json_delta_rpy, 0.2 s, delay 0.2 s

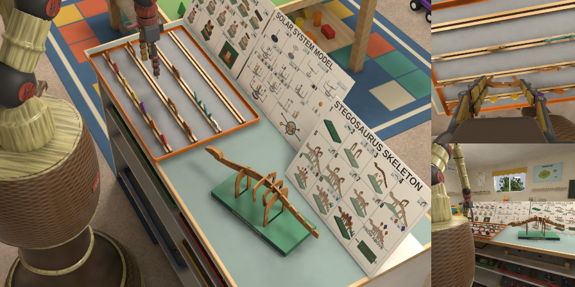R 268 484 114, 0 0 -100, 52 -85 0, 78. Camera 743 -1068 1466, -11 67 -74, 99 16 -1

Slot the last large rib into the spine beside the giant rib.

{"arm": {"position": {"x": 31.6, "y": -35.2, "z": 9.3}, "rotation": {"roll": 0.1, "pitch": -0.3, "yaw": -5.1}, "grip": 0.51}}
